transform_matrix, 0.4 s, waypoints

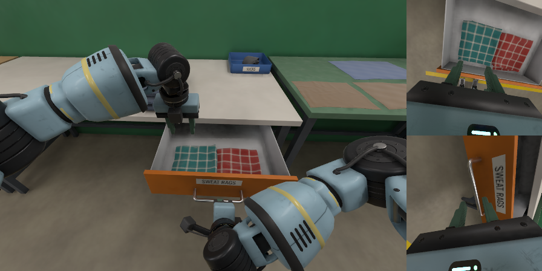R 441 -50 741, 72 -3 -70, 70 -3 72, 36. L 614 64 907, 18 -4 -98, -6 -100 3, 51. Base. Head 0 42. Camera 223 0 1234, 74 0 -67, 0 -100 0
right matrix: 0.038 0.697 0.716 0.441 0.999 -0.028 -0.026 -0.050 0.002 0.717 -0.697 0.741; gripper: 0.036
left matrix: 0.982 -0.058 0.178 0.614 -0.052 -0.998 -0.040 0.064 0.180 0.030 -0.983 0.907; gripper: 0.051
base: 0.000 0.000 0.000
head: 0.000 0.733

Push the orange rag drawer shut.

left matrix: 0.981 -0.052 0.187 0.591 -0.048 -0.999 -0.025 0.116 0.188 0.015 -0.982 0.932; gripper: 0.055
head: -0.003 0.732
